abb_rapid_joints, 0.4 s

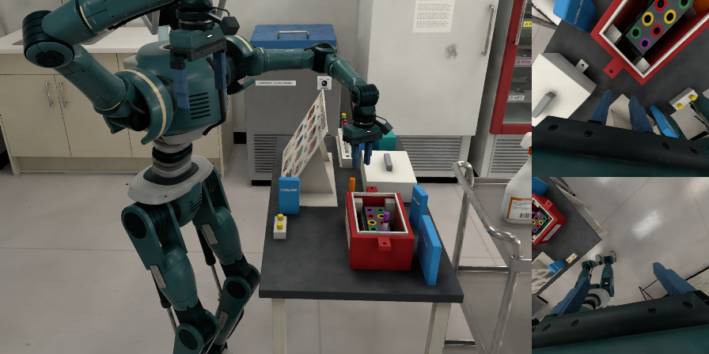R joints -6 132 36 93 -44 109 -153, 345 -335 571, 0 0 -100, 0 -100 0, 110. L joints 84 54 -92 100 -95 83 12, 467 267 190, 0 0 -100, -57 -82 0, 32. Torso joints 460. Base. Camera 915 -1107 880, -44 77 -46, 88 48 -2
T_ROB_R: MoveAbsJ [-6.3,132.2,36.5,92.7,-43.8,108.6,-152.7], vmax, fine, tool0;
T_ROB_R: g_MoveTo 110.0;
T_ROB_L: MoveAbsJ [83.8,54.2,-92.1,100.4,-95.1,83.5,11.7], vmax, fine, tool0;
T_ROB_L: g_MoveTo 31.6;
Set_torso [460.3];
Set_base [0.0,0.0,0.0];

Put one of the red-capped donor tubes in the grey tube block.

T_ROB_L: MoveAbsJ [81.4,72.7,-91.9,109.1,-95.7,81.5,2.0], vmax, fine, tool0;
